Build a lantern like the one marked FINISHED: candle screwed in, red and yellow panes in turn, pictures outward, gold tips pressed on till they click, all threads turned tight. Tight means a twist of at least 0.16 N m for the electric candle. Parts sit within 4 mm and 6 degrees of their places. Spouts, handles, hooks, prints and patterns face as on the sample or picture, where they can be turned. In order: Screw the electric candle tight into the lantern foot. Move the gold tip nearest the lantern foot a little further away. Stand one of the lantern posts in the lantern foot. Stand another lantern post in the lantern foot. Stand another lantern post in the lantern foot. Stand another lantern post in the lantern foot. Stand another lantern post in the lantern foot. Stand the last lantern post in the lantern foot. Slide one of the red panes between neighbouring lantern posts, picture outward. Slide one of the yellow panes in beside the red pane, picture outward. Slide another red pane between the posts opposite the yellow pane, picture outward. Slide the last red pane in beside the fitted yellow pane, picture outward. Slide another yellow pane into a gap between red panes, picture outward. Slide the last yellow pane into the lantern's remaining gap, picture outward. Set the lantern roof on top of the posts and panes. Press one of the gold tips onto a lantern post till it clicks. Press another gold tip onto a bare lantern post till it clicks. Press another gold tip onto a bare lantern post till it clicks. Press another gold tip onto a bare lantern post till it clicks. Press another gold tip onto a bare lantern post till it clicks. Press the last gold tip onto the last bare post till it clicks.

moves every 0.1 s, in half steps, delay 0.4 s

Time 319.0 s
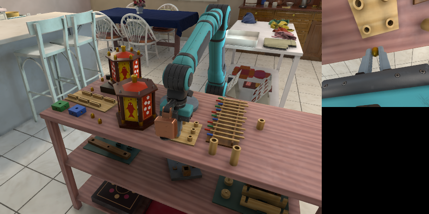C531 R514626420500600500591500460016

R415408578500494500500
R410418583500492500500
R407434585502492500500
R410444581502492500500
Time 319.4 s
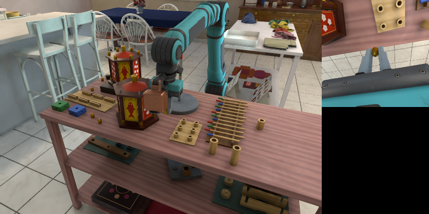C531 R504607428500600500593500463016

R423468570501494502500
R444498552
R467516533500496502500
R486518517500498500500
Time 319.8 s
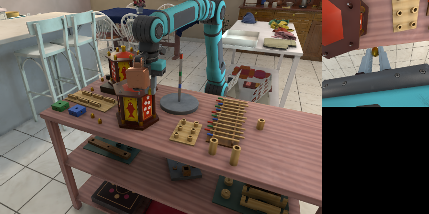C531 R489594441500600500594499466016

hold
hold
hold
hold
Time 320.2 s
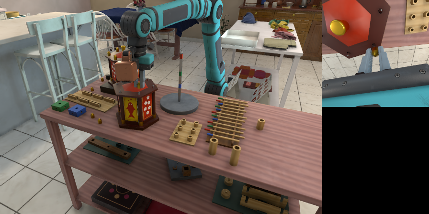C531 R480594450500600500595500469016

hold
hold
R506498499
hold
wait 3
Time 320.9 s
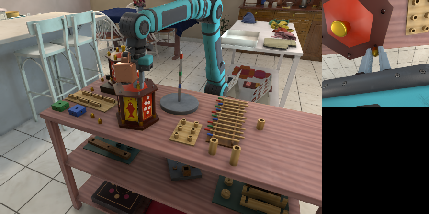C531 R479595450500600500595500469016

R502508500
R500518502
R500528502
R500532502
R502530500
